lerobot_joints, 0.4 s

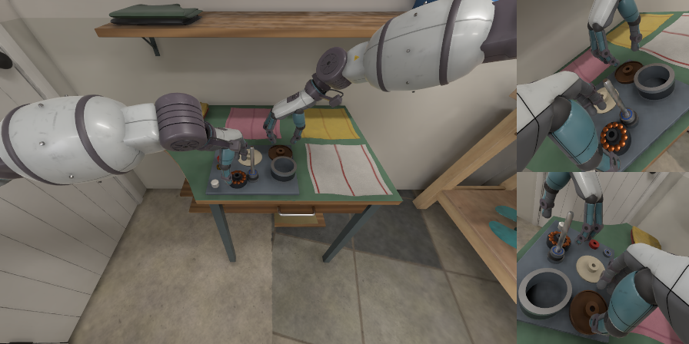R joints -31 144 50 93 -38 38 125, 777 -87 832, -1 0 -100, 18 98 0, 47, tips 21 24 153, 33 91 155, 9 93 154. L joints 112 51 -82 129 50 -73 67, 649 73 823, -2 -7 -100, -96 26 0, 83, tips 21 -6 153, 34 -110 155, 9 -109 154. Torso joints 289. Base. Head 0 48. Camera 254 0 1237, 67 0 -74, 0 -100 0
{"right_j1.pos": -31.2, "right_j2.pos": 143.6, "right_j3.pos": 50.3, "right_j4.pos": 93.4, "right_j5.pos": -37.8, "right_j6.pos": 37.9, "right_j7.pos": 124.7, "right_grip.pos": 40, "right_thumb_x.pos": 21.3, "right_thumb_y.pos": 24.4, "right_thumb_z.pos": 153.4, "right_index_x.pos": 33.3, "right_index_y.pos": 91.1, "right_index_z.pos": 154.9, "right_middle_x.pos": 8.7, "right_middle_y.pos": 92.6, "right_middle_z.pos": 154.2, "left_j1.pos": 111.7, "left_j2.pos": 51.4, "left_j3.pos": -81.8, "left_j4.pos": 129.5, "left_j5.pos": 49.7, "left_j6.pos": -73.1, "left_j7.pos": 67.4, "left_grip.pos": 70, "left_thumb_x.pos": 21.2, "left_thumb_y.pos": -5.9, "left_thumb_z.pos": 153.3, "left_index_x.pos": 33.5, "left_index_y.pos": -109.6, "left_index_z.pos": 154.6, "left_middle_x.pos": 8.9, "left_middle_y.pos": -109.5, "left_middle_z.pos": 154.5, "t1.pos": 289.3, "forward.pos": 0.0, "left.pos": 0.0, "turn_left.pos": 0.0, "pan.pos": 0.1, "tilt.pos": 48.0}

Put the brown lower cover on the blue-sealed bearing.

{"right_j1.pos": -34.9, "right_j2.pos": 143.3, "right_j3.pos": 52.3, "right_j4.pos": 93.0, "right_j5.pos": -41.5, "right_j6.pos": 36.7, "right_j7.pos": 126.5, "right_grip.pos": 36, "right_thumb_x.pos": 21.4, "right_thumb_y.pos": 25.8, "right_thumb_z.pos": 153.3, "right_index_x.pos": 33.3, "right_index_y.pos": 89.4, "right_index_z.pos": 154.9, "right_middle_x.pos": 8.7, "right_middle_y.pos": 89.9, "right_middle_z.pos": 154.2, "left_j1.pos": 110.4, "left_j2.pos": 50.9, "left_j3.pos": -82.6, "left_j4.pos": 129.2, "left_j5.pos": 47.5, "left_j6.pos": -73.0, "left_j7.pos": 68.6, "left_grip.pos": 66, "left_thumb_x.pos": 21.2, "left_thumb_y.pos": -9.0, "left_thumb_z.pos": 153.3, "left_index_x.pos": 33.5, "left_index_y.pos": -106.8, "left_index_z.pos": 154.6, "left_middle_x.pos": 8.9, "left_middle_y.pos": -106.7, "left_middle_z.pos": 154.5, "t1.pos": 289.3, "forward.pos": 0.1, "left.pos": -0.1, "turn_left.pos": 0.0, "pan.pos": -0.1, "tilt.pos": 48.0}
